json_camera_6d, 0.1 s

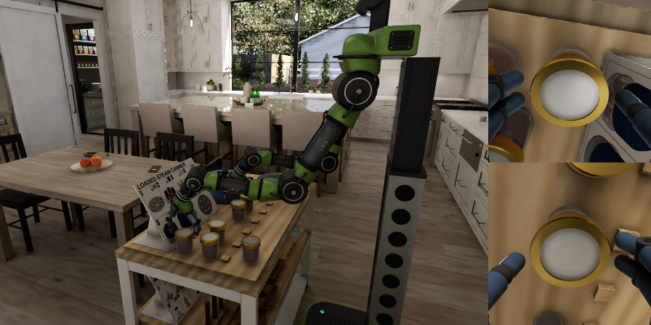R -28 187 1481, 2 96 30, 99 1 -11, 84, tips 0 -51 145, 12 50 146, -12 50 146. L -234 268 1216, 2 96 29, -94 -7 32, 84, tips 0 52 145, 12 -50 146, -12 -50 146. Base. Camera 1516, 0 -96 -29
{"right": {"position": [-0.028, 0.187, 1.481], "rotation": [0.104, -0.296, 0.950, 0.994, 0.011, -0.106], "gripper": 0.084, "thumb": [0.000, -0.051, 0.145], "index": [0.012, 0.050, 0.146], "middle": [-0.012, 0.050, 0.146]}, "left": {"position": [-0.234, 0.268, 1.216], "rotation": [-0.326, 0.282, -0.902, -0.945, -0.074, 0.319], "gripper": 0.084, "thumb": [0.000, 0.052, 0.145], "index": [0.012, -0.050, 0.146], "middle": [-0.012, -0.050, 0.146]}, "base": [0.000, 0.000, 0.000]}

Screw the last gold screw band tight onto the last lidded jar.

{"right": {"position": [-0.028, 0.188, 1.482], "rotation": [0.102, -0.294, 0.950, 0.995, 0.010, -0.103], "gripper": 0.084, "thumb": [0.000, -0.051, 0.145], "index": [0.012, 0.050, 0.146], "middle": [-0.012, 0.050, 0.146]}, "left": {"position": [-0.233, 0.269, 1.216], "rotation": [-0.323, 0.278, -0.905, -0.946, -0.072, 0.316], "gripper": 0.084, "thumb": [0.000, 0.051, 0.145], "index": [0.012, -0.050, 0.146], "middle": [-0.012, -0.050, 0.146]}, "base": [0.000, 0.000, 0.000]}
